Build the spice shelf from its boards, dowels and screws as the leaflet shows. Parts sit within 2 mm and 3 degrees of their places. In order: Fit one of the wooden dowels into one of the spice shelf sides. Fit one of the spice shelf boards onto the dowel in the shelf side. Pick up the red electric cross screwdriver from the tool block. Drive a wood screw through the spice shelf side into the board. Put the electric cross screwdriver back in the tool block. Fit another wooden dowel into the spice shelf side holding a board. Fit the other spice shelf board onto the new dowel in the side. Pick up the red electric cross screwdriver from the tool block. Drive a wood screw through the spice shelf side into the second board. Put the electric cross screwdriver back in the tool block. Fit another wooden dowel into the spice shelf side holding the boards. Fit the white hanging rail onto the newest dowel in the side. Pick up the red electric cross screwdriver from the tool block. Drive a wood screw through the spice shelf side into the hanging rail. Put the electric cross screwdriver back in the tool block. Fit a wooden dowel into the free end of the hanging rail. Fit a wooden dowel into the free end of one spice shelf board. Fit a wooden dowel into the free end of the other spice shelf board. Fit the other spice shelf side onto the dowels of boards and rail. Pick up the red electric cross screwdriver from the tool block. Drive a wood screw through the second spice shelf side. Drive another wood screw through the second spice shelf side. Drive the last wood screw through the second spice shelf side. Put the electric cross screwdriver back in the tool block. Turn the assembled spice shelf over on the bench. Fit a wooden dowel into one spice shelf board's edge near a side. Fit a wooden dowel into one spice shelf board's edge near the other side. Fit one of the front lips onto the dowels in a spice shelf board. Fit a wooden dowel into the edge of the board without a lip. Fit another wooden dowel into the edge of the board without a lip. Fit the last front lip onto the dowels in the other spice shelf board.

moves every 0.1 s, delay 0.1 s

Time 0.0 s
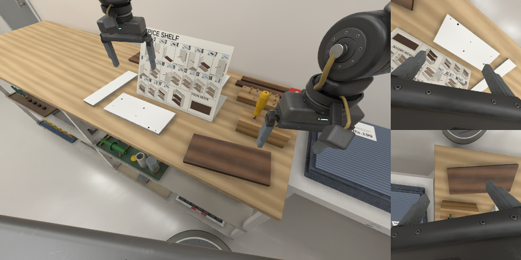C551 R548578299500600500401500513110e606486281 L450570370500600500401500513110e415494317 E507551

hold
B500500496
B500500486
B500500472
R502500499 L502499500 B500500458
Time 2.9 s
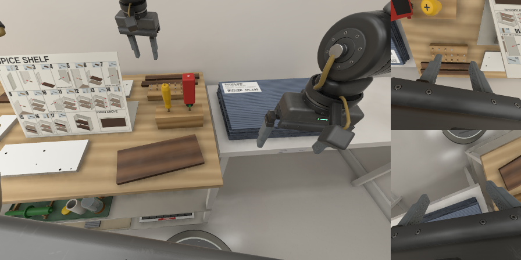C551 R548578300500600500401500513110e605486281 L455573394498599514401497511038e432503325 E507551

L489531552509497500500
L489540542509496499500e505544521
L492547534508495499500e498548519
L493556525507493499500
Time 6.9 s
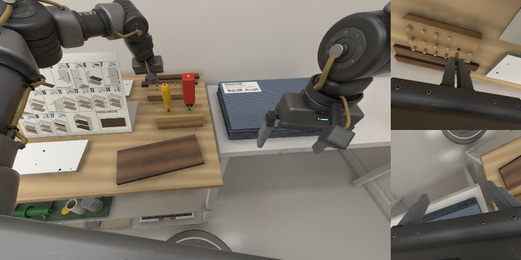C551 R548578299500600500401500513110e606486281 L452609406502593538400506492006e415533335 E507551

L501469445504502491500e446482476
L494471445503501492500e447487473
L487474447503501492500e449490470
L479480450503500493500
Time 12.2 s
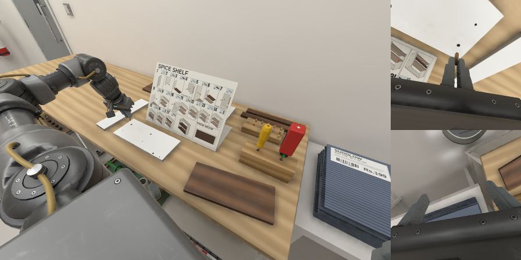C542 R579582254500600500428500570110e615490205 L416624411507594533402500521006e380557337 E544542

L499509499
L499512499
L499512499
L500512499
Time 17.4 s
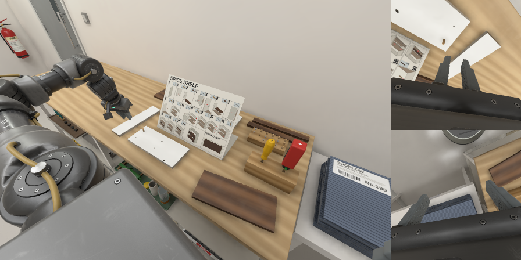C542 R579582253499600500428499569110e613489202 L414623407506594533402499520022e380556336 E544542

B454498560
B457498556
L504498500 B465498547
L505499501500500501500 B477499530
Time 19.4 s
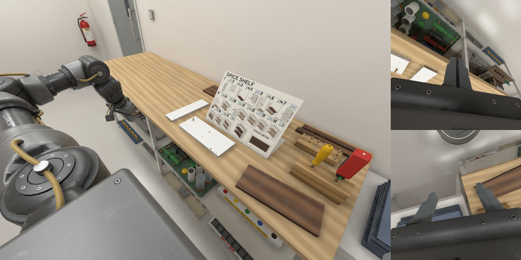C542 R581585255498600499443500582068e616492207 L422625404506595530408494538000e380555336 E544542

R511519510498533502460 L544508481495534511500
R511521511498535502460e508517510 L544508481495534510500
R511521511497536502468 L544508482495533508500
R511522513497537502500 L543508482495533507500
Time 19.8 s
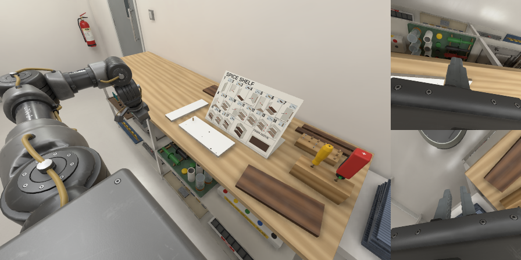C542 R585593260494600497488502599011e620498211 L440628397504598521437486577000e388554346 E544542

R511522514497537502500 L541508482495532507500
R511523514496536502500e508514507 L542508482494533507500e533497524
R510522514496534502500e507518513 L544508481494534506500e536494524
R510521514496532501500e506512508 L544507482494534504500e538490523
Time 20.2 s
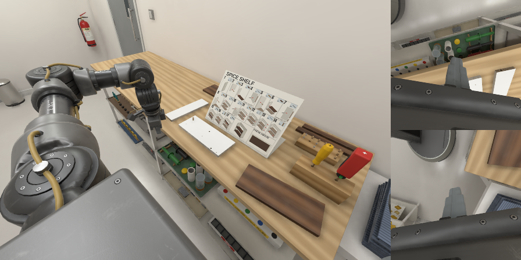C542 R590601265489599496538508592000e623505216 L457631389502599512480488597000e400554356 E544542

R509521515496532501500e509522513 L544509480494534504500e541487522
R510523516495533501500e509526513 L544508481494535503500e544483520
R511524518495535502500e509527514 L545507480493535503500e547480517
R513527519494536502500 L544508481493535502500e549482516
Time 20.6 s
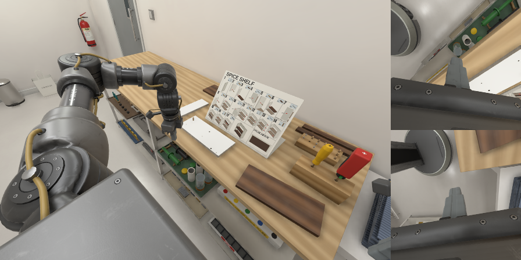C542 R594611272485599495575515565000e626514222 L475635382500600503529497596000e417550365 E544542

R513527521493536502500 L544507481493535501500e548489513
R512527521493534502500 L544508481493534500500e546496511
R512527521493532501500 L544508481493534499500e548498508
R512527522492531501500 L544507481493535498500
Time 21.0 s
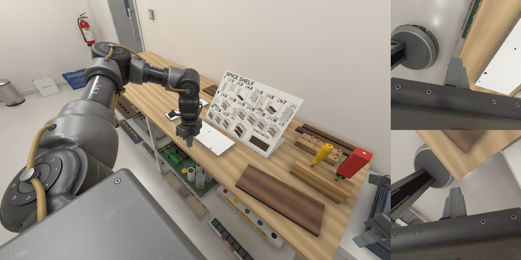C542 R599622280479598494596522520000e628525229 L493638374498600494570506571000e437545370 E544542

R513530523491531501500 L544508481493535497500
R515531526490532501500 L543507482493533496500
R517533528488532500500 L542507483493532496500
R517534529487531499500 L542507482492532495500
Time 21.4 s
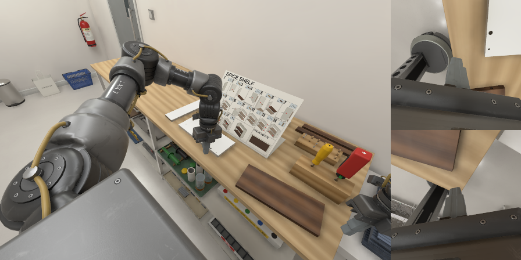C542 R605636291473596490592522468000e624541242 L512641366496599484597508524000e460546372 E544542

R516533527487528499500 L543508482492533495500
R513526521490521499500 L543508482492534494500
R509517515494514499500 L544507481492534493500
R505508507497506499500 L543507481492533492500
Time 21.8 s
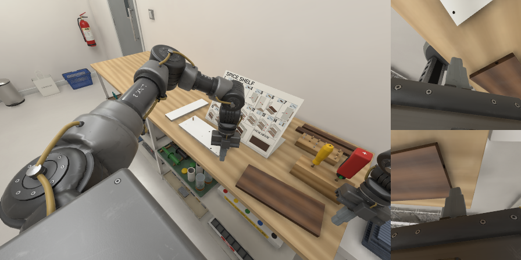C542 R611646299470594484578515439000e615551253 L528644359494597476598501482000e475547369 E544542

R501503502499502499500 L540506481492531492500
L532505486494524493500
L521503491496516495500
R500499500 L510502496498508497500
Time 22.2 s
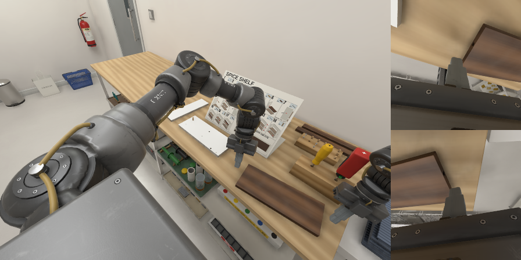C542 R611647301470594484576513436000e612555257 L543647353493595468584489447000e492550364 E544542

hold
hold
hold
hold
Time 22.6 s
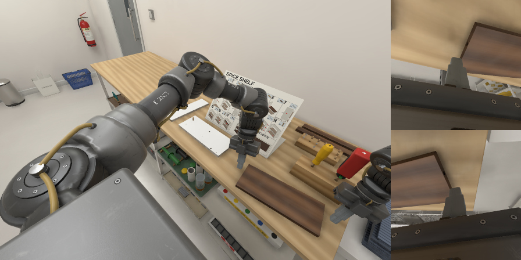C542 R611647301470594484576513436000e612554257 L544647353493594468581487443000e495550363 E544542

hold
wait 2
L499500499
hold
hold
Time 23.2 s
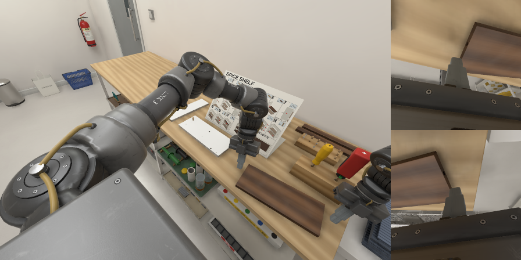C542 R611647301470594484576513436000e612554257 L544647352493594468581487443000e495550363 E544542

hold
R500493500500503498500
R501485500500507495500
R502472501501513491500
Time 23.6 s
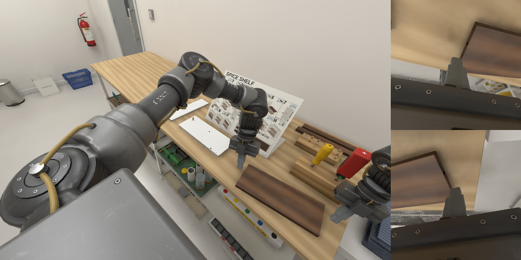C542 R611646301472595485575512434000e612554256 L544647352493594468581487443000e495550363 E544542

R502462501501518489500
R503452501502523487500
R503448501502525485500e508456481
R503453502503524486500e501455486
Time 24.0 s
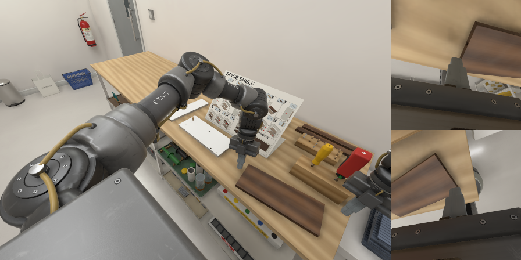C542 R612630301485599493555503417000e619543249 L544647352493594468581487443000e495550363 E544542

R502462501503522488500e497461489
R501475501503517492500e498476492
R502486501503511495500e499486495
R501496500501506498500e500496498
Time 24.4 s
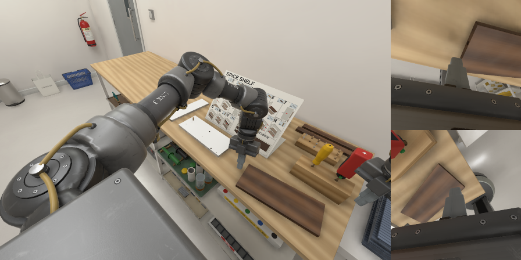C542 R613615302499600500529500404000e619527244 L544647352493594468581487443000e495550363 E544542

R501499500
hold
hold
hold
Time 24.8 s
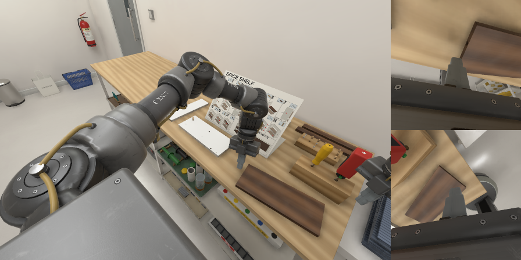C542 R613615302500600500527500404000e619527243 L544647352493594468581487443000e495550363 E544542

B501500504
B505500515
B510500531
R499500503 L499501503 B515501547
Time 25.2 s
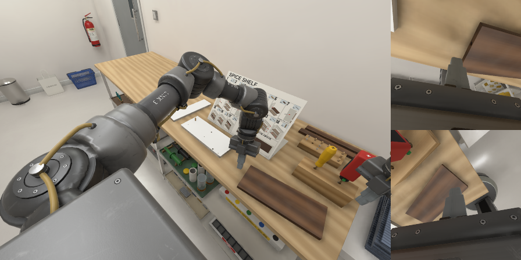C542 R613615302500600500527500404000e618527243 L544647353493595468581487443000e496550364 E544542

L498501504 B519501558
R498500503 B522501565
B523501567
R500500500 L499500499 B523501567
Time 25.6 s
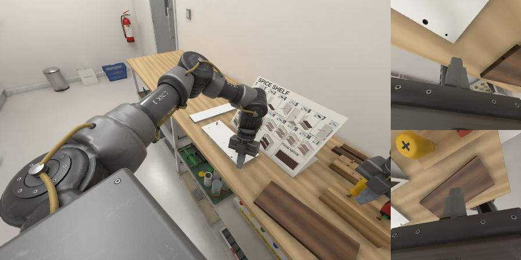C542 R613615302500600500527500404000e618527243 L544647353493594468581487443000e495550363 E544542

B521501562
B517501553
R499499499 L500499499 B513501541
B508500525
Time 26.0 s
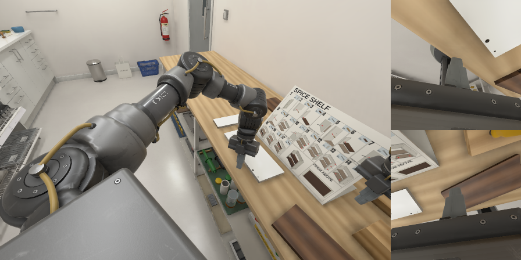C542 R613615302500600500527500404000e618527243 L544647352493594467581486444000e494550363 E544542

R500499497 L501498497
R502499495 L503499497
L502499497
hold
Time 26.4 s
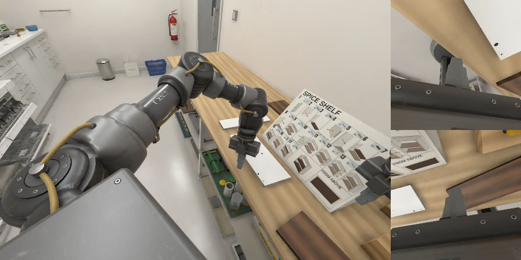C542 R614615302500600500527500404000e619527244 L544647353493594468581487443000e495550364 E544542

hold
hold
E489500
E464500
